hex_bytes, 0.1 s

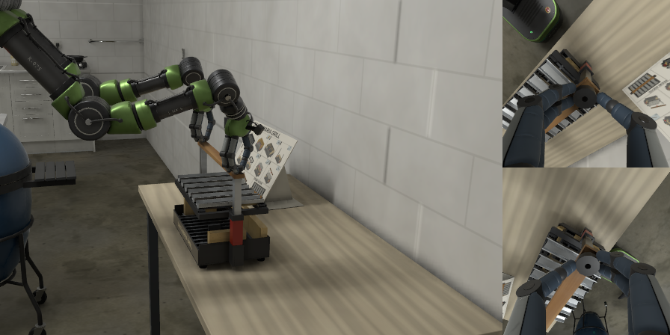R -29 417 1534, -1 100 -1, -57 -1 -82, 29, tips 0 -23 145, 12 23 146, -12 25 147. L -154 417 1907, 0 100 -1, 49 1 87, 30, tips 0 23 145, 12 -23 146, -12 -24 146. Base. Camera 728, 1 26 96, 100 -2 0

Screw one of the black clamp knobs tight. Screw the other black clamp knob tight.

8008008007FB805563C268007F27F58008008008008008007FF8008047FA8035B5BED8008008008007F3801800800800800800800
